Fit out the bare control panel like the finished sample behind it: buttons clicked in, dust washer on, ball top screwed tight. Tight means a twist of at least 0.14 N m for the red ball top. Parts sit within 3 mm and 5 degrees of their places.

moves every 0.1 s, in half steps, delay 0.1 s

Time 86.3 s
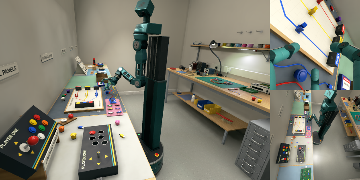C519 R427621599418557502474460588069t500457652i537521653m463521652e517599571

R523526525500508500500
R511516511
hold
hold
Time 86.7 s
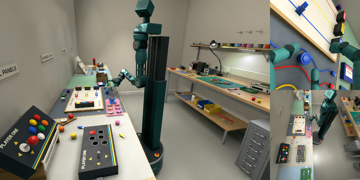C519 R433625606418557507479459589069t500457652i537521653m463521652e518598568

hold
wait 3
R498500500
hold
hold
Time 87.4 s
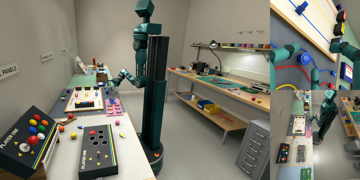C519 R433625606418557507479459589069t500457652i537521653m463521652e518598568

hold
R493514509t500506500i495497500m504497500
R484528516t500511500i490494500m509495500
R486536514t500512500i489494500m510494500
R491536509t500512500i489494500m510494500
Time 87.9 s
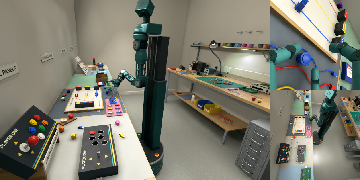C519 R431628608418557507479459589060t500462652i533519653m466519652e517599570

R498524504502502498500t500501500i499499500m504498500
R500508500t500504499i494497498m505497499
R500500498500500500500t500503500i497499500m501499500
R500500500t500505500i496498500m504498500
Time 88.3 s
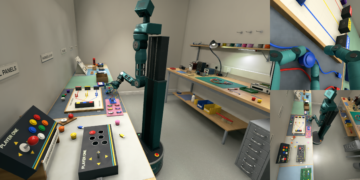C519 R430634609419558508480459589042t500470652i525515652m475515652e516599570

Rt500499500i500500501m499500500
Rt500503499i496498498m506497498
Rt500507497i491495496m510494496
Rt500511496i488493494m513493495
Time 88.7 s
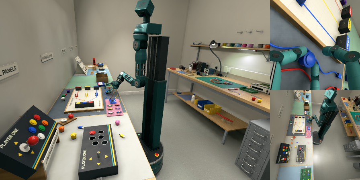C519 R430634609419558508479459589037t500473652i522513652m476514652e516599570

R500496500
R498480498t500511496i494496497m513493495
R493462493500498500500i497498499
R479450474500494500500i499499500
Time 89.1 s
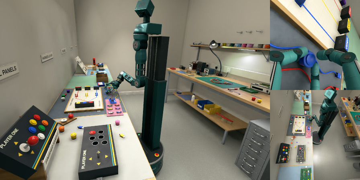C519 R430632609419558508480459589025t500474652i510506647m478513652e516599570

R461446458500490500500
R450452439500486500500
R445460426500484500500
R446468416500484502500
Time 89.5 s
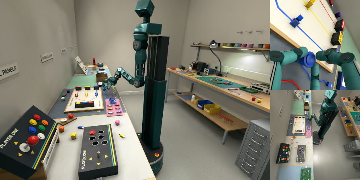C519 R423621600419558502473459587024t500475652i509505647m478513652e514599574

R451472411500484502500
R459478408498484500500
R465480406498484500500
R470484401500484500500
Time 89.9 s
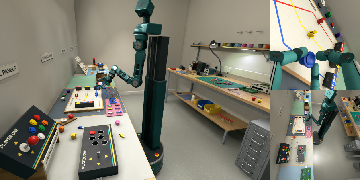C519 R412615581419558493464459584024t500475652i509505647m478513652e509599576

R474486400500484502500
R482486399498484500500
R488486399498484500500
R492490398500484500500
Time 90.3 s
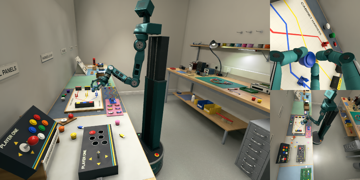C519 R406611558420558484454459579024t500475652i509505647m478513652e504598575

R496490396500484500500
R502490397498484500500
R506490397498484500500
R512492398500484500500
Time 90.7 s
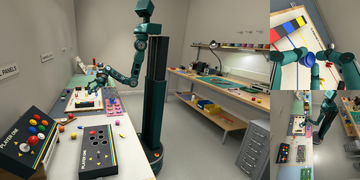C519 R405609535422558475446459573024t500475652i509505647m478513652e499598572

R516492397500484500500
R520492399498486500500
R522492399498486500500
R526494400500484500500
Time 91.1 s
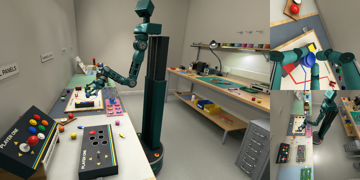C519 R408607512425558467438459567024t500475652i509505647m478513652e495597566

R528494400500484500500
R532496401498484500500
R535496403498484500500
R539496405500484500500
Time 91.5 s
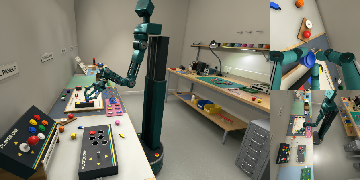C519 R415606490429557458431459560024t500475652i509505647m478513652e492595559

R541496404500484500500
R541498404500484500500
R541500406500484500500
R545502406500484500500
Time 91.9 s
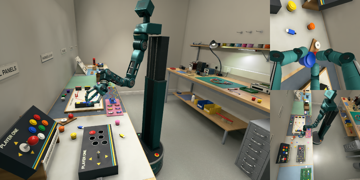C519 R424606469435557451425458551024t500475652i509505647m478513652e490592550

R545502406498484498500
R545506408498484498500
R546512410500486500500
R541518419500486500500
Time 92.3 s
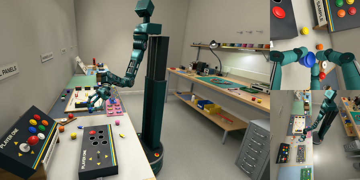C519 R434606448441557443419459543024t500475652i509505647m478513652e489588539

R536522429500486500500
R524528451500490500500
R513528472500494500500
R505516491
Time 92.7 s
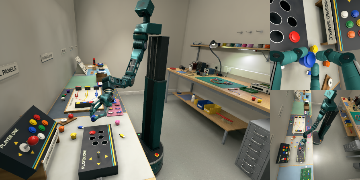C519 R441611432446558439416458535024t500475652i509505647m478513652e489583531

R502504498498498500500
hold
hold
hold
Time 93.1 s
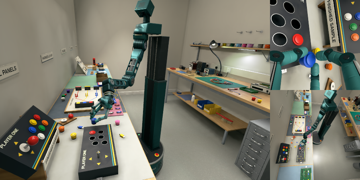C519 R442614431447557437416458534024t500475652i509505647m478513652e489583530

hold
R500498502e498506498
Re498512498
Re498516496
Re495520495
